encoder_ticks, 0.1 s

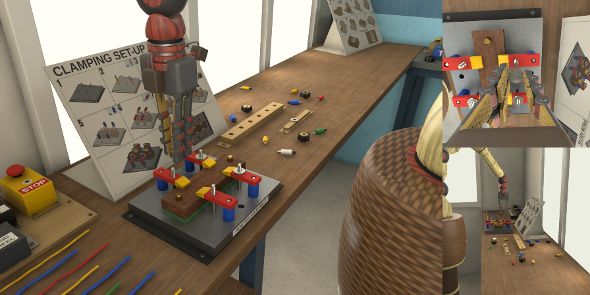R joints -29 7 35 99 -1 39 -66, 475 244 129, 1 -1 -100, 99 10 0, 22. Torso joints 263. Base. Camera 7 630 460, 59 -65 -49, -74 -67 -1
1717,2130,2447,3171,2034,2490,1299,22,263,0,0,2048

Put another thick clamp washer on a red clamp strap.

1707,2144,2451,3161,2044,2478,1301,13,263,0,0,2048
